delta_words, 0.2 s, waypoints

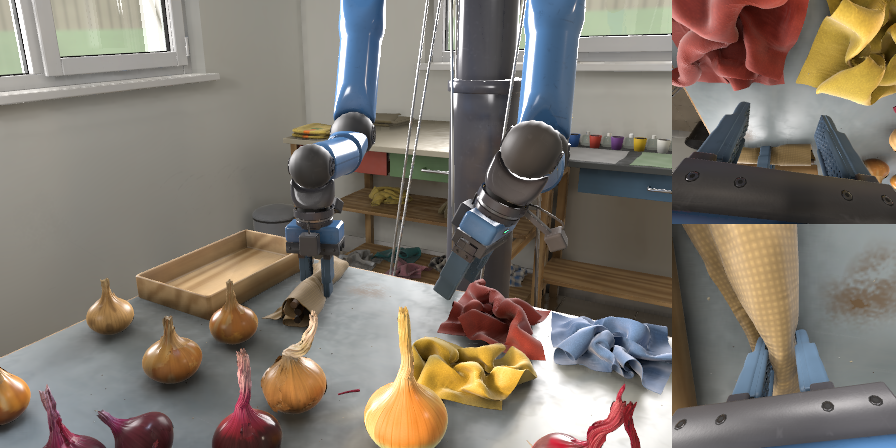R -48 435 967, 1 100 -1, 97 -1 -23, 26. L 169 354 802, -36 91 23, -60 -3 -80, 70. Base. Camera 452, -1 31 95, 100 3 0

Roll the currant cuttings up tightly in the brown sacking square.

R left 8 down 1 away 5 cw 4 close 3 L right 0 B500500500
